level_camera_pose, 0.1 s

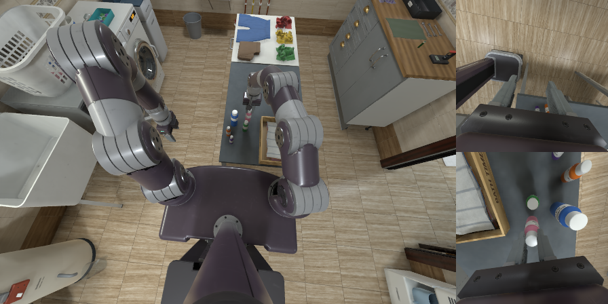R 129 752 556, 0 100 0, -100 0 9, 24. L -264 660 353, 0 100 0, 10 0 99, 60. Base. Camera 1712, 0 93 36, 100 0 0
R532688389500600500400500509024 L434665338500600500510500599060 B500500500

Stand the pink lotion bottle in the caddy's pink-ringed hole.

R533684389500600499400501509021
